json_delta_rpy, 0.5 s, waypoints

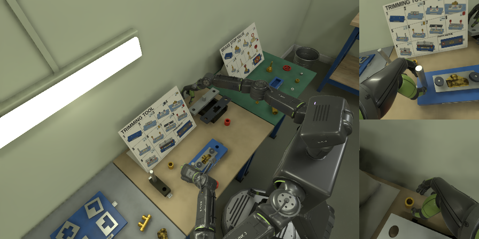R 747 -199 69, 4 37 -93, 99 -13 -1, 46, tips 15 16 124, 24 77 125, 6 77 125, -10 40 66, -21 39 60. L 442 195 82, 11 -40 -91, -99 -13 -6, 37, tips 15 -20 124, 24 -73 125, 7 -71 125, -10 -41 59, -22 -40 53. Base. Camera 167 585 1143, 39 -47 -79, -81 -58 -6

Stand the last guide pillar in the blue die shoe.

{"right": {"position": {"x": -0.7, "y": -0.2, "z": 0.8}, "thumb": {"thumb_x": 0.0, "thumb_y": -0.2, "thumb_z": -0.1}, "index": {"index_x": -0.2, "index_y": -0.8, "index_z": 0.1}, "middle": {"middle_x": 0.1, "middle_y": 0.5, "middle_z": 0.0}, "ring": {"ring_x": 0.0, "ring_y": 0.0, "ring_z": -0.3}, "little": {"little_x": -0.1, "little_y": 0.1, "little_z": -0.2}}, "left": {"position": {"x": 0.8, "y": 73.7, "z": 45.9}, "rotation": {"roll": -3.0, "pitch": 0.2, "yaw": -3.6}, "grip": 0.42, "thumb": {"thumb_x": 0.0, "thumb_y": 1.3, "thumb_z": -0.1}, "index": {"index_x": -0.6, "index_y": -1.3, "index_z": 0.0}, "middle": {"middle_x": -0.1, "middle_y": -3.1, "middle_z": 0.3}, "ring": {"ring_x": 0.0, "ring_y": 1.0, "ring_z": 5.8}, "little": {"little_x": 0.4, "little_y": 1.1, "little_z": 5.1}}, "base": {"forward": 0.0, "left": 0.2, "turn_left": 0.0}}
